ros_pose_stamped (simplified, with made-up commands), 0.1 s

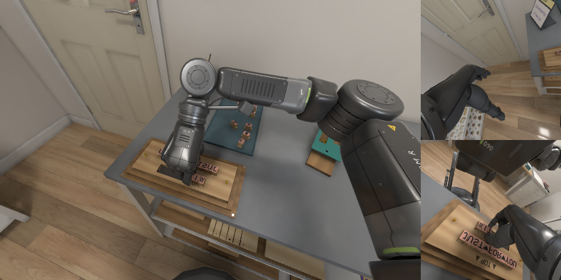R 402 -28 42, 0 0 -100, -88 48 0, 6, tips 16 32 124, 16 62 125, 7 45 63, -10 43 56, -22 42 51. L 385 334 276, 0 0 -100, -100 0 0, 96, tips 15 12 123, 21 -106 124, 4 -106 125, -13 -107 122, -28 -104 102. Base. Head -12 35. Camera 199 -16 405, 64 -17 -75, -20 -98 5
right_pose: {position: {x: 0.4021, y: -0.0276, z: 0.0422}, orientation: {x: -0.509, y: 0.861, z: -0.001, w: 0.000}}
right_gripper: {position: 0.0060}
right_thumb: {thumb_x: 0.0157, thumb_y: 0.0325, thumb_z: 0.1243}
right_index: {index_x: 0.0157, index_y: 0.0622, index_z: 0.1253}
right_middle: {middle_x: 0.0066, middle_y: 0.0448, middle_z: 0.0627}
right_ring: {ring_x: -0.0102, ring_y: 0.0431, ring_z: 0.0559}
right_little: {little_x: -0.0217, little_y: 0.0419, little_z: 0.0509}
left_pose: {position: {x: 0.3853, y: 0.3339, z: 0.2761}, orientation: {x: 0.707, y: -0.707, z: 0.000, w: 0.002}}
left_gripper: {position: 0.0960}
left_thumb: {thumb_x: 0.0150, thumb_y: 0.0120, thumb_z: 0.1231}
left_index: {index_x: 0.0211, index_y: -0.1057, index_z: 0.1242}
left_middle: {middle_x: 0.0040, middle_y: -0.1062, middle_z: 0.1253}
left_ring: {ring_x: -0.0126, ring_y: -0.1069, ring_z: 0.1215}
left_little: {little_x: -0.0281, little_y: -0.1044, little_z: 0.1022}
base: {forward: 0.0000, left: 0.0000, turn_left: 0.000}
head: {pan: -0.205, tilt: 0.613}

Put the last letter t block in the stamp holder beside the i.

right_pose: {position: {x: 0.4020, y: -0.0274, z: 0.0423}, orientation: {x: -0.508, y: 0.861, z: -0.001, w: 0.000}}
right_gripper: {position: 0.0000}
right_thumb: {thumb_x: 0.0161, thumb_y: 0.0424, thumb_z: 0.1213}
right_index: {index_x: 0.0172, index_y: 0.0521, index_z: 0.1223}
right_middle: {middle_x: 0.0066, middle_y: 0.0448, middle_z: 0.0626}
right_ring: {ring_x: -0.0104, ring_y: 0.0434, ring_z: 0.0557}
right_little: {little_x: -0.0213, little_y: 0.0419, little_z: 0.0509}
left_pose: {position: {x: 0.3853, y: 0.3338, z: 0.2761}, orientation: {x: 0.707, y: -0.707, z: 0.000, w: 0.002}}
base: {forward: -0.0002, left: -0.0001, turn_left: 0.000}
head: {pan: -0.202, tilt: 0.611}
